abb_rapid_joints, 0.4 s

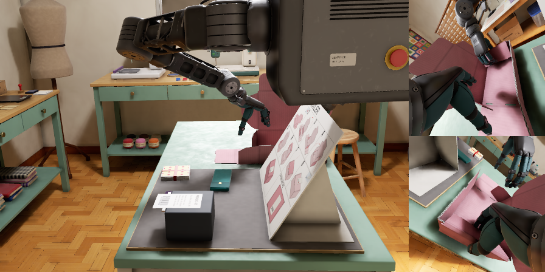R joints 48 34 -67 85 72 -63 -41, 523 -107 867, 0 -20 -98, 14 97 -20, 43, tips 15 16 125, 21 73 125, 4 75 124, -13 72 122. L joints 83 49 -114 104 60 -20 8, 534 116 934, 22 -2 -97, -44 89 -12, 96, tips 15 13 123, 21 -106 124, 4 -106 125, -13 -107 121. Torso joints 442. Base. Camera -870 338 1362, 95 -3 -31, -4 -100 -3
T_ROB_R: MoveAbsJ [48.0,33.6,-67.2,84.7,71.7,-62.9,-40.8], vmax, fine, tool0;
T_ROB_R: g_MoveTo 42.8;
T_ROB_R: Set_thumb [14.8,16.0,124.9];
T_ROB_R: Set_index [21.3,73.0,125.3];
T_ROB_R: Set_middle [4.0,74.7,123.8];
T_ROB_R: Set_ring [-12.5,71.5,121.8];
T_ROB_L: MoveAbsJ [83.3,48.6,-113.6,104.5,59.6,-19.8,7.5], vmax, fine, tool0;
T_ROB_L: g_MoveTo 96.0;
T_ROB_L: Set_thumb [15.1,12.5,122.8];
T_ROB_L: Set_index [21.1,-105.8,124.2];
T_ROB_L: Set_middle [4.0,-106.2,125.0];
T_ROB_L: Set_ring [-12.9,-106.9,121.2];
Set_torso [441.6];
Set_base [0.0,0.0,0.0];

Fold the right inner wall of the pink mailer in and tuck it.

T_ROB_R: MoveAbsJ [47.5,33.4,-68.3,83.6,70.8,-63.7,-40.3], vmax, fine, tool0;
T_ROB_R: g_MoveTo 27.8;
T_ROB_R: Set_thumb [15.3,28.5,123.5];
T_ROB_R: Set_index [21.3,69.0,124.9];
T_ROB_R: Set_middle [4.1,71.0,125.2];
T_ROB_R: Set_ring [-12.4,69.8,121.6];
T_ROB_L: MoveAbsJ [73.9,53.4,-103.7,109.1,45.4,-23.8,24.5], vmax, fine, tool0;
T_ROB_L: Set_thumb [15.1,12.0,122.6];
T_ROB_L: Set_index [21.0,-105.6,124.4];
T_ROB_L: Set_middle [4.0,-105.9,125.0];
T_ROB_L: Set_ring [-12.8,-107.1,121.2];
Set_torso [440.7];
